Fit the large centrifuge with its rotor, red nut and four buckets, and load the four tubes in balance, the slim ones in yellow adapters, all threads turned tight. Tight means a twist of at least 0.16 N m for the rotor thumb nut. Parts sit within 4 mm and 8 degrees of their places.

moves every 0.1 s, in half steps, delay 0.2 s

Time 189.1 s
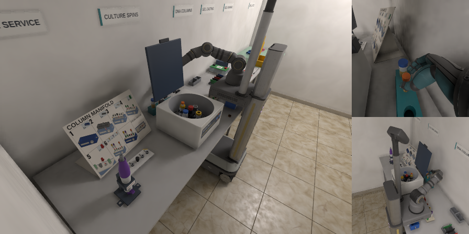C537 R479660523513577437402500479034t513516605i518563605m504564605e564589581

Ri500501500
hold
Rt500502500i500497500m500498500
Rt500504500i500495500m500495500
R502498502
Rt500504500i500495500m500495500
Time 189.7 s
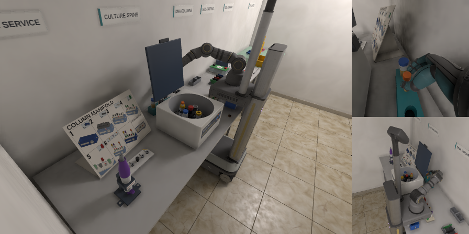C537 R479661523513577437402500480032t513517604i518562605m504562605e564590581

Rt500503500i500495500m500495500
Rt500503500i500495500m500495500
Rt500503500i500495500m500495500
Rt500499500i500500499m500495500
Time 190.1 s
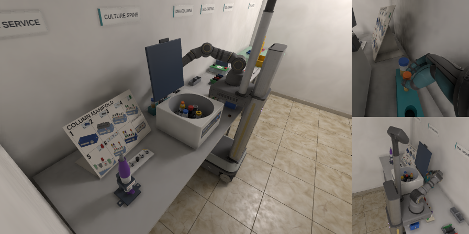C537 R479661523513577437402500480022t513522604i518556605m504556605e564590581

Rt500501500i500499500m499500500
Rt500506499i500496499m500500499
Rt501512497i500492498m500499499
Rt501510498i500493498
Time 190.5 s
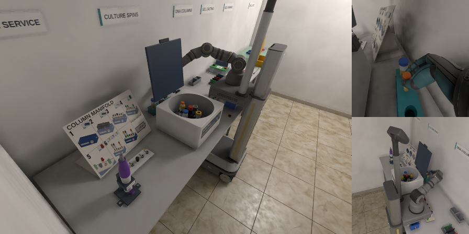C537 R479661523513577437402500480018t513521605i518553605m503551606e564590581

R500494502t501510498i499493498m500497499
R500476502m500496499
R500456502i499492498
R502436502t501510497
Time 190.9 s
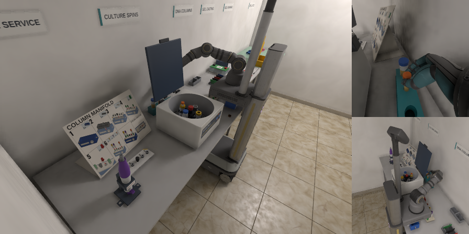C537 R479661523513577437402500480016t513524604i518552605m503552605e564590581

R502426502
R504420506t501511497
R509422512i500492497
R519428523
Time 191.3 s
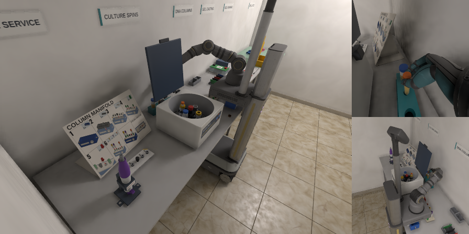C537 R479652523513577437402500480015t513524604i517552606m503551605e566584581

R530436534t501512497
R538444542500498500500
R545452548500496500500
R549458549
